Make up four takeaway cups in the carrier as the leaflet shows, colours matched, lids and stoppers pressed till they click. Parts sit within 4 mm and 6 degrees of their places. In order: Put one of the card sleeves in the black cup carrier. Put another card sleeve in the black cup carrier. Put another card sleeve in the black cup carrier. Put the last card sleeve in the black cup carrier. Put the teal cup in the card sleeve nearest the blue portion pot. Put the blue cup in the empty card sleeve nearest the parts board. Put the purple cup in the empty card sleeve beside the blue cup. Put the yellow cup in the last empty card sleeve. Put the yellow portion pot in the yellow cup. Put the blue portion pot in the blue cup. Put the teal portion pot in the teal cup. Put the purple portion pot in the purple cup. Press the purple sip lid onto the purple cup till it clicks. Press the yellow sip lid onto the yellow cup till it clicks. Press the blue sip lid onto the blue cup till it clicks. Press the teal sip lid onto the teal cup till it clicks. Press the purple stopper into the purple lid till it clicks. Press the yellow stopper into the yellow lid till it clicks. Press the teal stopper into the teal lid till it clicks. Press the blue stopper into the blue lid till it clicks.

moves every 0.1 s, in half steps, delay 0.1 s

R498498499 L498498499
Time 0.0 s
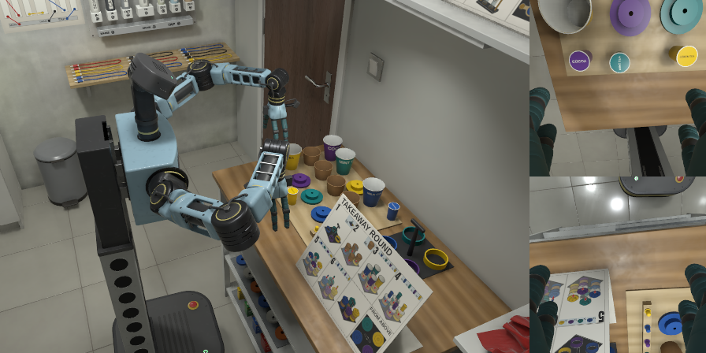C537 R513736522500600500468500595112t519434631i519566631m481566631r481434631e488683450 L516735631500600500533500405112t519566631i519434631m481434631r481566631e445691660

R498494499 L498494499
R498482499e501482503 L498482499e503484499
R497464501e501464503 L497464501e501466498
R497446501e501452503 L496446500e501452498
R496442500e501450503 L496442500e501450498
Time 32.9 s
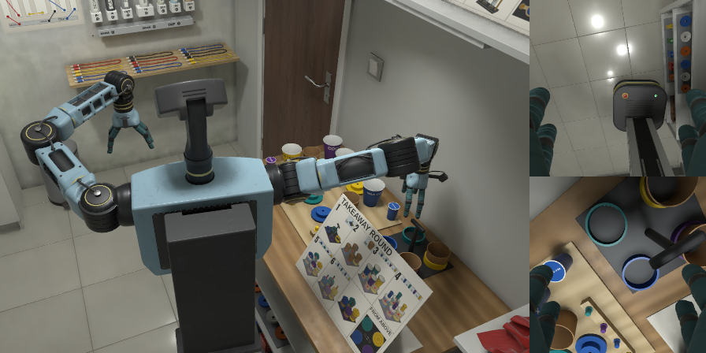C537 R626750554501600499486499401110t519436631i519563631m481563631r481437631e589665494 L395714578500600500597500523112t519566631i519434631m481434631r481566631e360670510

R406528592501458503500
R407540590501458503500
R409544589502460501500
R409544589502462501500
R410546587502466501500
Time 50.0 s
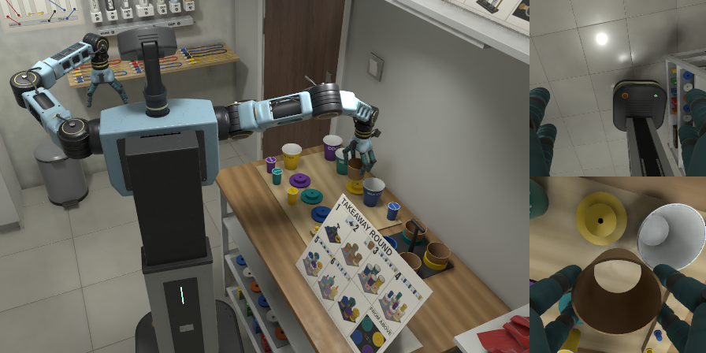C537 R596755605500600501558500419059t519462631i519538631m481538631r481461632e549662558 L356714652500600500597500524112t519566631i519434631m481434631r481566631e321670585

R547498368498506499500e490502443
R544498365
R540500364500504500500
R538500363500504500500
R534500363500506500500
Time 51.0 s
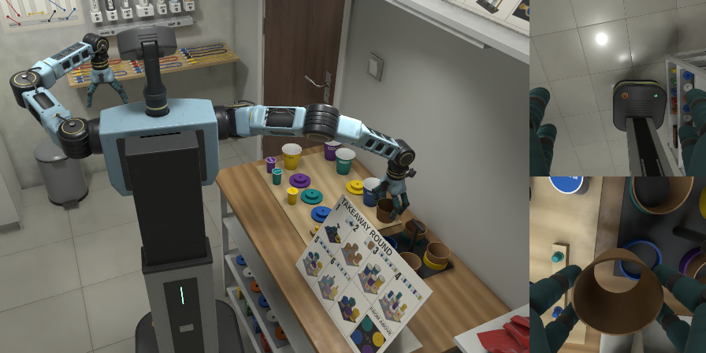C537 R611757551500600501553501415059t519462631i519538631m481538631r481461632e544667537 L356714652500600500597500524112t519566631i519434631m481434631r481566631e321670585

R506582453
R503572480
R499544496
hold
hold
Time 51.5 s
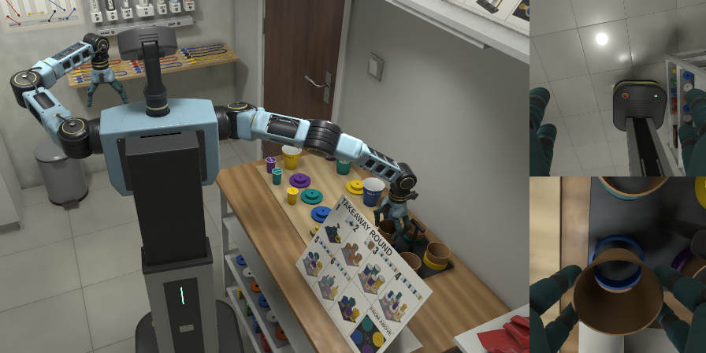C537 R612772542500600500552500415059t519462631i519538631m481538631r481461632e546679536 L357714652500600500597500524112t519566631i519434631m481434631r481566631e321670585

hold
hold
R500516500
R500532500
R498544499
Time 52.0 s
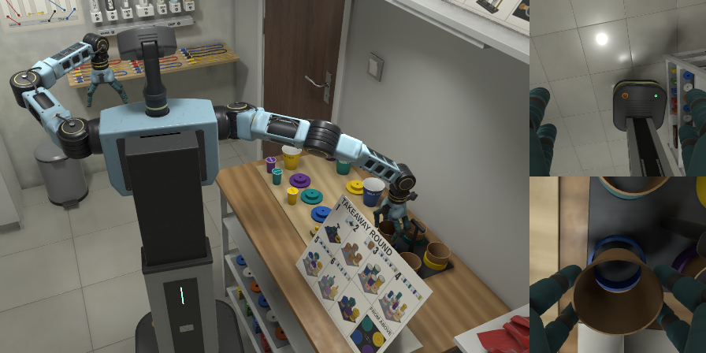C537 R612773543500600500552500415059t519462631i519538631m481538631r481461632e546680536 L356714652500600500597500524112t519566631i519434631m481434631r481566631e321670585

R499546497
R499542497
R499532497
R499518497
hold
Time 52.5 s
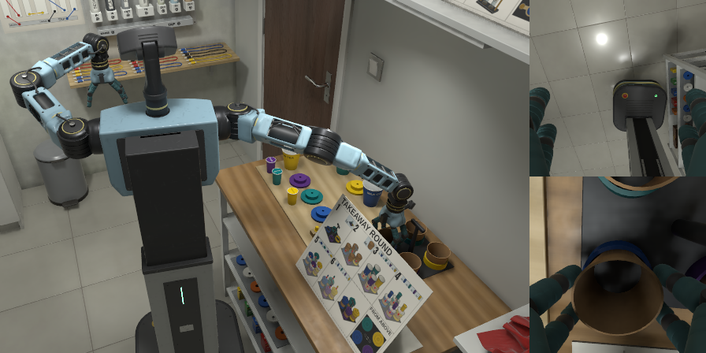C537 R612782543500600500552500415059t519462631i519538631m481538631r481461632e547687538 L356714652500600500597500524112t519566631i519434631m481434631r481566631e321670585

hold
hold
R498500499
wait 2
Ri500498500m500498500
Rt500501500i500499500m500499500r500501500
Rt500499500i500501500m500501500r500499500
R499500497t500496500i500503500m500503500r500496500
Rt500494500i500505500m500505500r500494500
Rt500483500i500517500m500517500r500484500
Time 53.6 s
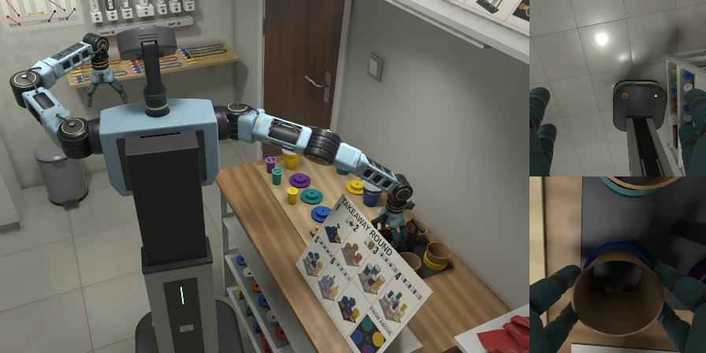C537 R612783543500600500552500415062t519461631i519539631m481539631r481459632e547688539 L356714652500600500597500524112t519566631i519434631m481434631r481566631e321670585

Rt500480501i500524500m500524500r500477500
Rt500483500m500519500r500482500
Rt500490499m500511499r500490499
Ri500504499
hold
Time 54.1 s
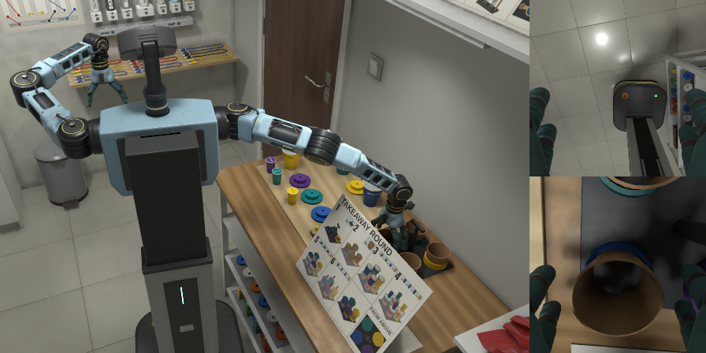C537 R612783543500600500552500415109t519438631i519563632m481563631r481437632e547688539 L356714652500600500597500524112t519566631i519434631m481434631r481566631e321670585

R499498497
R499492497
R499470497
R498444499
R498410499
R496386501
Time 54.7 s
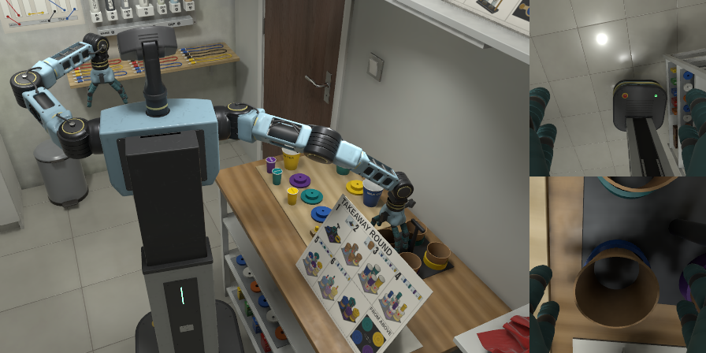C537 R612779543500600500552500415112t519436631i519564631m481564631r481436631e547684538 L356714652500600500597500524112t519566631i519434631m481434631r481566631e321670585

R495374509
R492376527502496501500
R485406560502490501500e486436504
R479440594501484503500e494454517
R472478620501480503500
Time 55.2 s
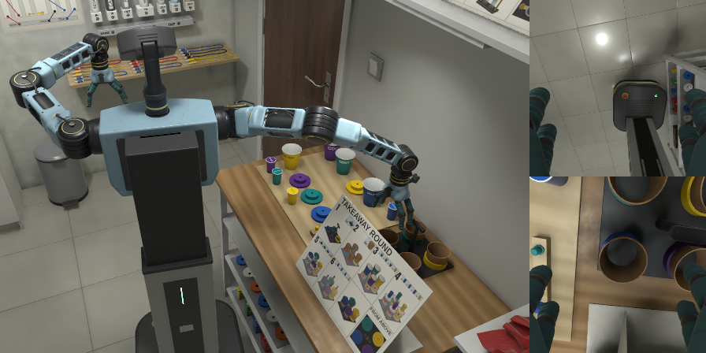C537 R611754549501600500555499417112t519436631i519564631m481564631r481436631e543664536 L356714652500600500597500524112t519566631i519434631m481434631r481566631e321670585

R471500630501476503500
R470514632502474501500
R470516632502472501500
R471516630502470501500
R471514630502468501500
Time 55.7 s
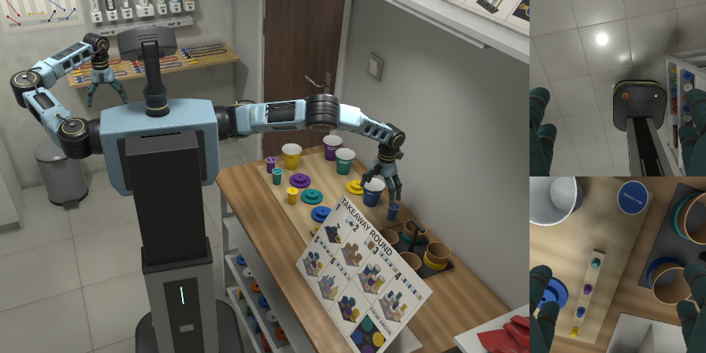C537 R606754574500600500568499427112t519436631i519564631m481564631r481436631e545662544 L356714653500600500597500524112t519566631i519434631m481434631r481566631e321670585

R471514630502466501500
R471516630502466501500
R471516630500468500500
R470516632501468498500
R471516630503468499500
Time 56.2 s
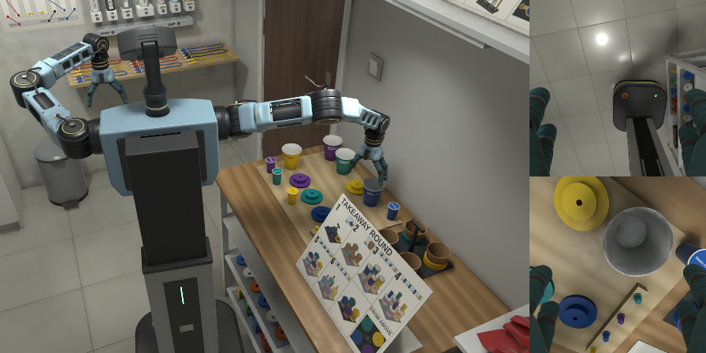C537 R600757603500600500584500445112t519436631i519564631m481564631r481436631e550665558 L356714652500600500597500524112t519566631i519434631m481434631r481566631e321670585

R468516631503470499500
R471516630502472501500
R471514630500472500500
R472514626503474499500
R472514620503478499500
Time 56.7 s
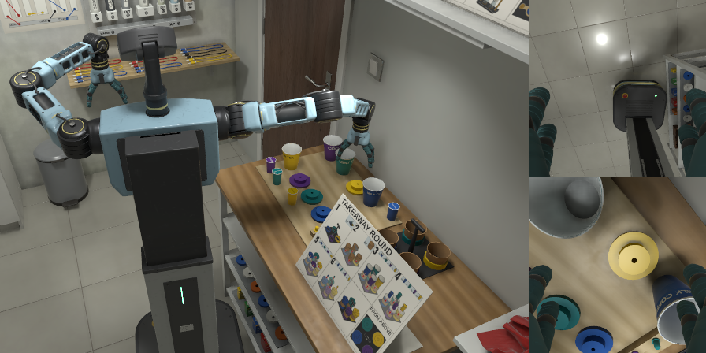C537 R594761631499600499594500466112t519436631i519564631m481564631r481436631e552675575 L356714652500600500597500524112t519566631i519434631m481434631r481566631e321670585

R477512600503484499500
R482508574501488498500
R489504543
hold
hold
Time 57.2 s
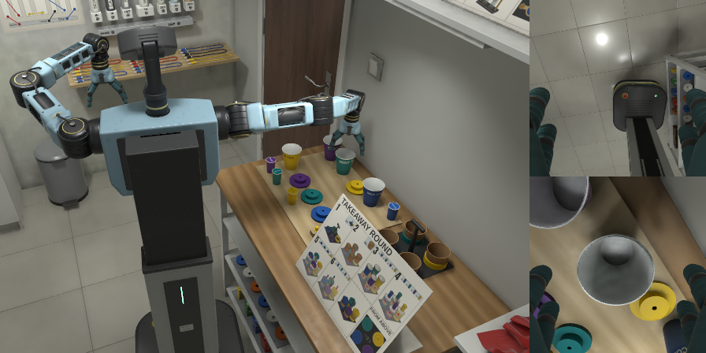C537 R589764652500600500597500478112t519436631i519564631m481564631r481436631e549688591 L356714653500600500597500524112t519566631i519434631m481434631r481566631e321670585

hold
hold
R499522497t500506500i500494500m500494500r500505500
R499544497t500513500i500488500m500488500r500511500
R499554497t500512500i500488500m500488500r500511500
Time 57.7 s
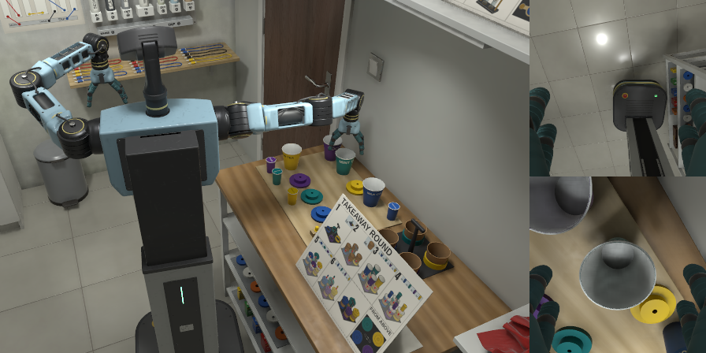C537 R590766652500600500597500478105t519440631i519561631m481561631r481439632e548689592 L356714652500600500597500524112t519566631i519434631m481434631r481566631e321670585

R499542497t500512500i500489500m500489500r500511500
R499524497t500512500i500489500m500489500r500510500
Rt500512500i500489500m500488500r500511500
Rt500510500i500489500m500489500r500510500
Rt500505500i500490500m500496500r500510500
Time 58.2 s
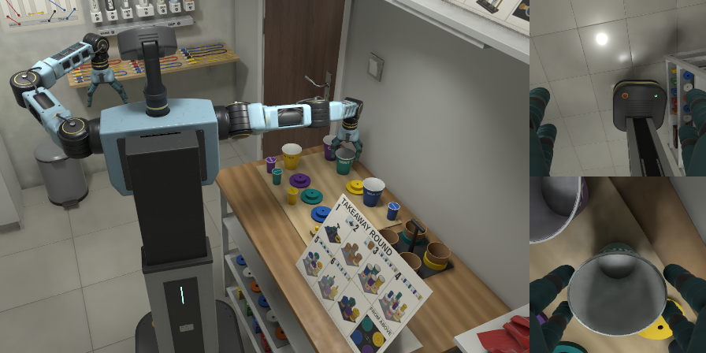C537 R590773653500600500597500478071t519458631i519545631m481545631r481454632e547692594 L356714652500600500597500524112t519566631i519434631m481434631r481566631e321670585

Rt500499500i500496500m500501500r500504500
R499496497t500499500i500502500r500499500
R499476497t500502500i500499500m500498500r500500499
R501452492t500502500
R510430472500502500500
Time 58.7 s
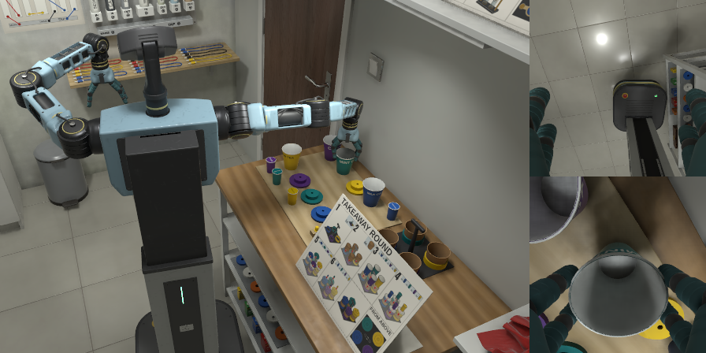C537 R590772653500600500597500478065t519460631i519541631m481542631r481459631e547692593 L356714653500600500597500524112t519566631i519434631m481434631r481566631e321670585

R521420446500506500500i500498500r500501500
R535422421500510500500
R542428407502512501500e517444428
R546434402501514503500
R545438399499514502500
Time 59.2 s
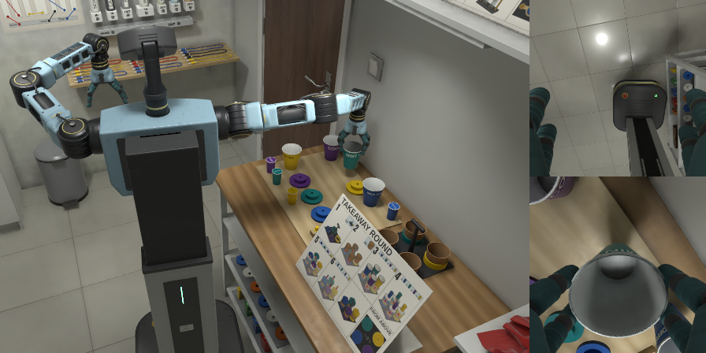C537 R596756640501600501596499472064t519461631i519541631m481542631r481459631e552678578 L356714652500600500597500524112t519566631i519434631m481434631r481566631e321670585

R546440395499516502500
R546446395497514501500
R548460396499514502500
R546478400500512500500
R538492416500510500500
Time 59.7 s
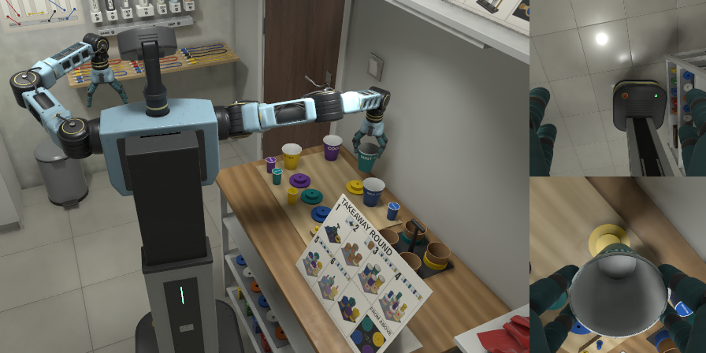C537 R606745618500600500593500462064t519461631i519541631m481541631r481460631e552670566 L356714652500600500597500524112t519566631i519434631m481434631r481566631e321670585

R529500436498508499500
R516502461
hold
hold
hold
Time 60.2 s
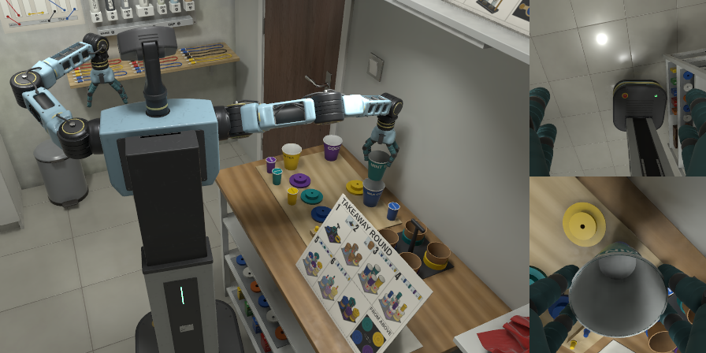C537 R611745608500600500591500458064t519461631i519541631m481541631r481460631e552670564 L356714652500600500597500524112t519566631i519434631m481434631r481566631e321670585

hold
B497499500
B488497500
B475494500
B462490500
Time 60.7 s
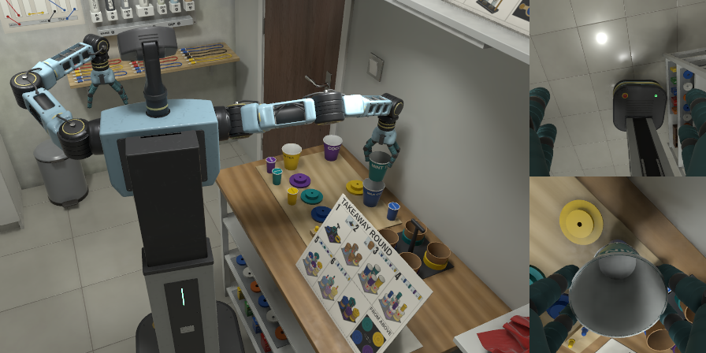C537 R612745606500600499591499458064t519461631i519541631m481541631r481460631e553670562 L357715651500600499597500524112t519566631i519434631m481434631r481566631e322670583

B451487500
R503498491502500501500 B443485500
B438484500
B437484500
R495498502 B439484500
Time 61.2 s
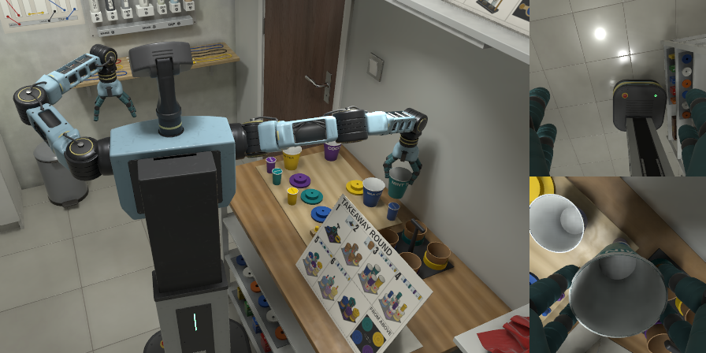C537 R628745576500600500591500458064t519461631i519541631m481541631r481460631e568670533 L373714621500600500597500524112t519566631i519434631m481434631r481566631e337670554

B444486499
B452488499
B463490500
B476493500
B489497500
